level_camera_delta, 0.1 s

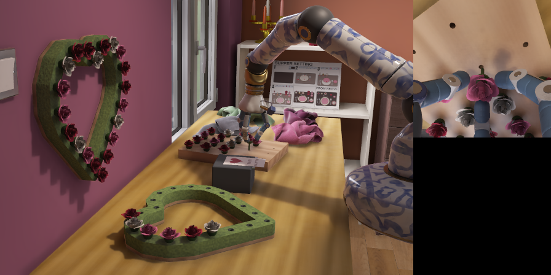R 149 446 1634, -5 100 8, -99 -4 -10, 31, tips 0 -24 146, 21 12 146, -20 12 146. Base. Camera 529, 0 27 96, 100 -1 0

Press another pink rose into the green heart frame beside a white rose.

R498460487500498500485t500504498i496497498m505497498 B500500500
